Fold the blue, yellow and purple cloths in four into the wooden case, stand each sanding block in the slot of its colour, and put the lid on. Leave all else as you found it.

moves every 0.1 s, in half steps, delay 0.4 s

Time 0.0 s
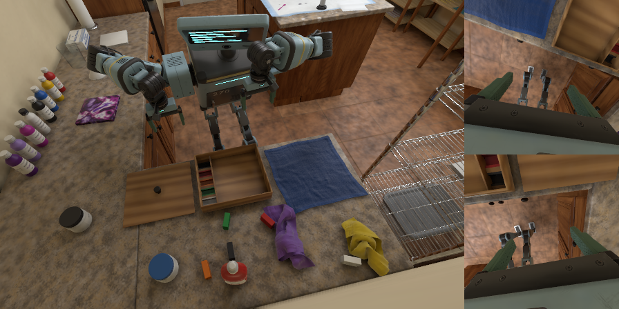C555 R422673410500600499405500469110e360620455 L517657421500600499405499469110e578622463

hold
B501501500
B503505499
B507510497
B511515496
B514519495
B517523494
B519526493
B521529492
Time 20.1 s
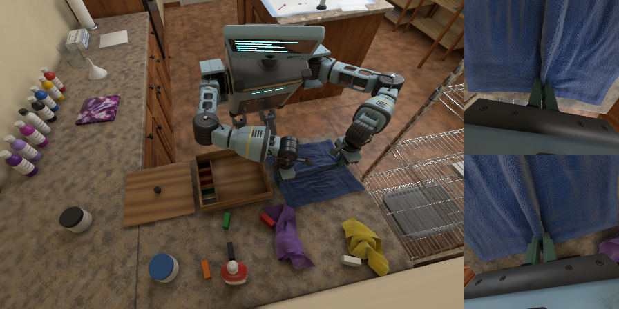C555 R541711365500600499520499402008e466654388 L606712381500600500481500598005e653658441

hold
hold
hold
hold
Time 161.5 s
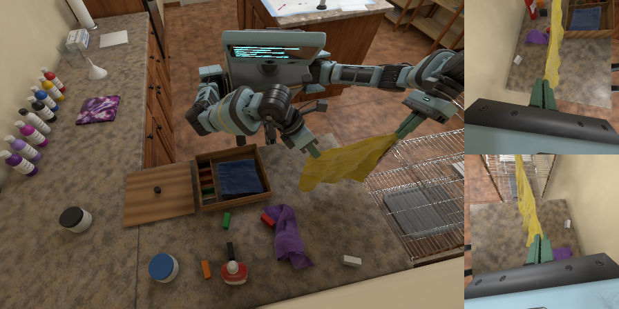C555 R554633343562577484518466408002e466636385 L617634356449577461482534592002e650642435

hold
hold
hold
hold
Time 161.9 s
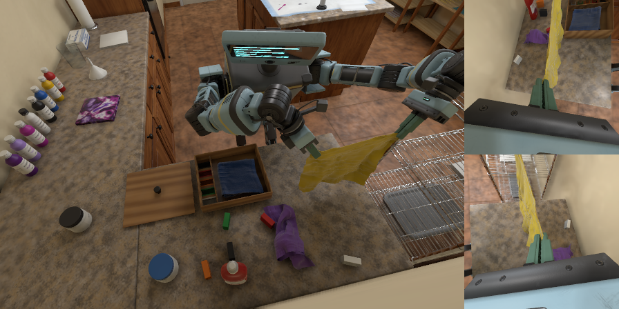C555 R554633343562577484518466408002e466636385 L617634356449577461482534592002e650642435

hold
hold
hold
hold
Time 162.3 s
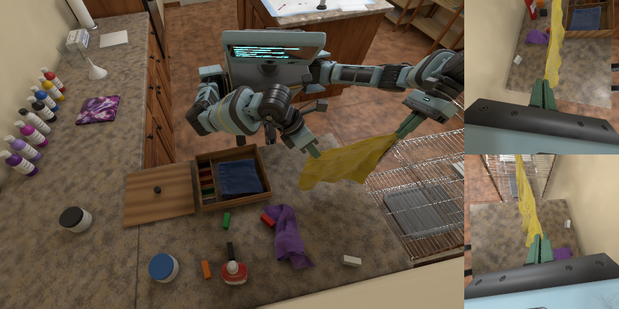C555 R554633343562577483518466408002e466636385 L617634356449577461482534592002e650642435

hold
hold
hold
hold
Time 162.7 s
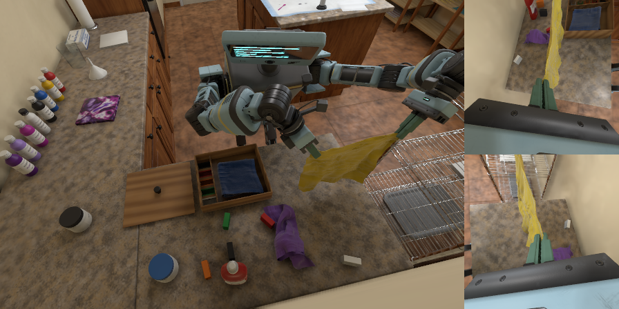C555 R554633343562577483518466408002e466636385 L617634356449577461482534592002e650642435

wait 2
R498500513502500501500 L499500512503500500500
R495500526 L495502526
R492502541503500502500 L493502542503500500500
R491502553505500504500 L491502553504500498500
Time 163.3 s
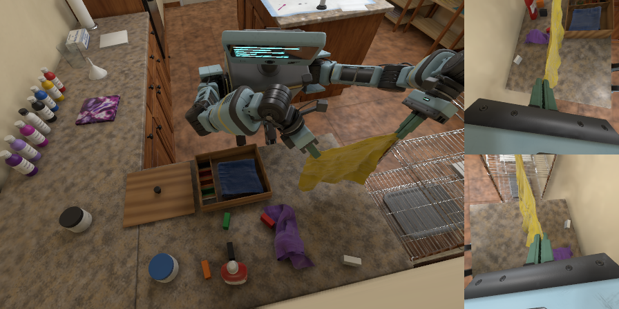C555 R554633343562577484518466408002e466636385 L617634356449577461482534592002e650642435

R490502557505500504500 L489502559505500496500
R488502556505500504500 L489504559506500499500
R488504556505500504500 L488504556506500499500
R490504557505500504500 L490504557506500499500e521502533
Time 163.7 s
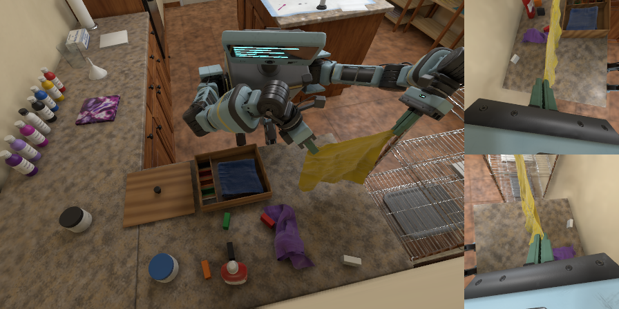C555 R553633348561578484518467407002e463637385 L616634361449578462482533593002e653643438

R490502557505500504500 L490504557506500499500e519498534
R490500557505500504500e481492506 L490504557506500499500
R490504557505500504500e481492506 L488506556507500498500
R490510557505500504500e485496504 L488508556507500498500
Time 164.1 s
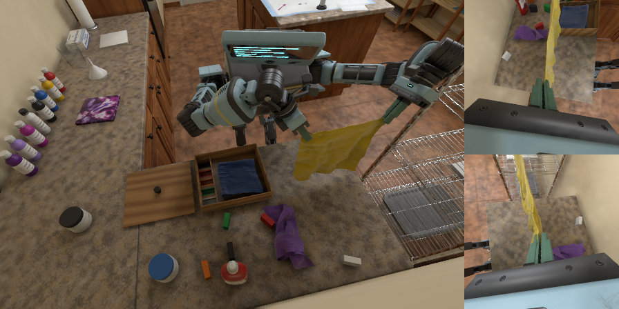C555 R551634361559580486518470406002e458637385 L613635374451580464481530593002e658646444

R488516556506500505500e489500502 L488514556508500499500
R490520554510500507500e492500501 L491522553511500498500
R491530546512500507500e493504500 L493532547514500498500
R493540532511500508500 L495540534514500498500
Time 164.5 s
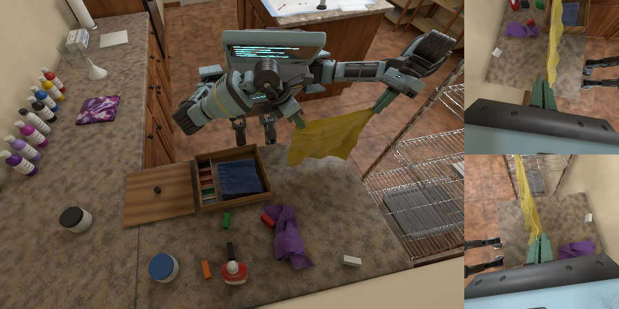C555 R548635374557581488518473405002e454636386 L611636386452582467481527594002e662646452

R498548509510500507500 L498546509510500497500
R504550485505500506500 L504548485508500496500
R507548470504500505500 L505548469506500495500
R506546465504500505500 L507544463505500496500
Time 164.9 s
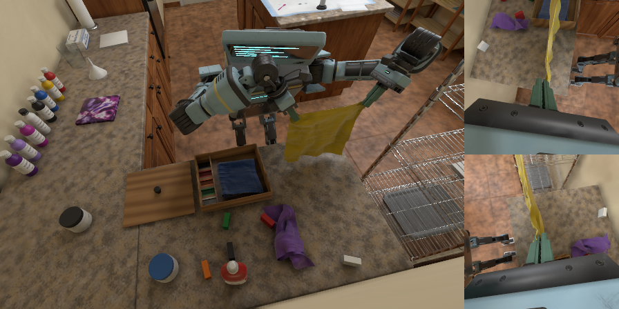C555 R546641386553585494519481404002e451637386 L608642399454585474481519596002e666649458

R507542460502502507500 L509542462504500495500
R508538459501502506500 L508538459504500495500
R509536457501500506500 L508536456504500495500
R508538456501500506500 L508536456504498495500
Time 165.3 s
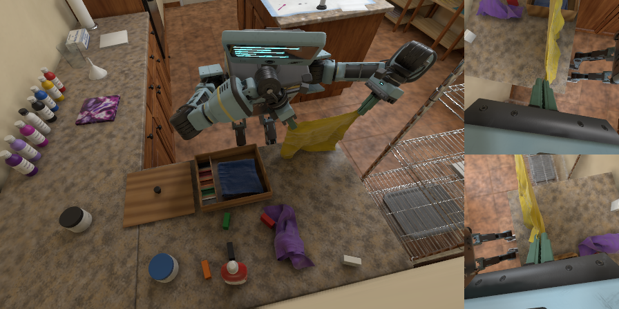C555 R547650384549587497520486403002e452641384 L609651396456587479481514597002e666652457

R508538456501500506500 L509536457502498497500
R507536458501502506500e515506496 L509536457502500497500
R507536458502502507500 L508534456504500495500
R508536456501500506500 L508534456502498494500e486502475
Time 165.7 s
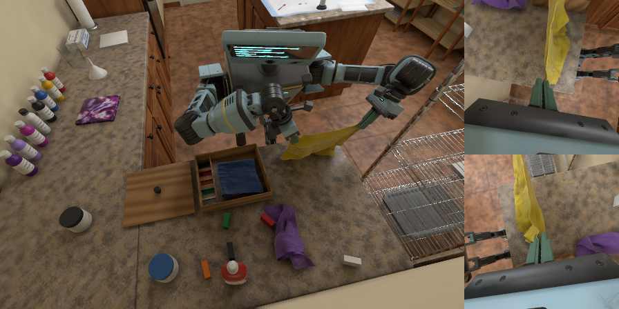C555 R548659375545589498520488403002e455646382 L611660387459589482481511598002e664654452

R508538456501500506500 L508536456502498494500e487500480
R509536457501502506500 L509536457504500495500
R508536459500502507500 L509534457502500494500
R508534456498500506500 L511536456500498493500
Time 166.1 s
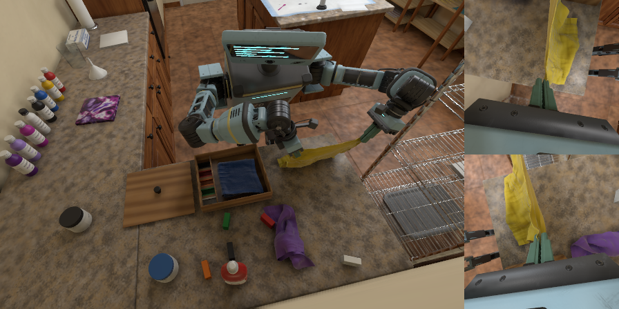C555 R550667365541591499519490402002e458649381 L613668377462591484481509598002e662657446

R508536456498500506500 L508536456500498493500
R508536456498502506500 L508534456502500494500
R509536457498500506500 L509534457501500496500
R508536459498500506500 L509534457499500494500
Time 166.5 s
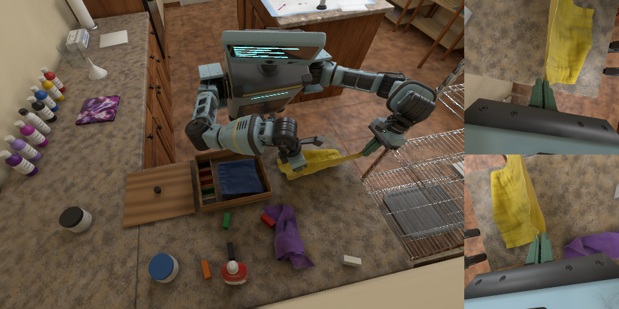C555 R552675355537593499519492402002e463652380 L614676368466593486481508598002e658657441

R505528466 L508528466501500496500
R505518476499500504500 L503520475501500496500
R501510488 L501510488
hold
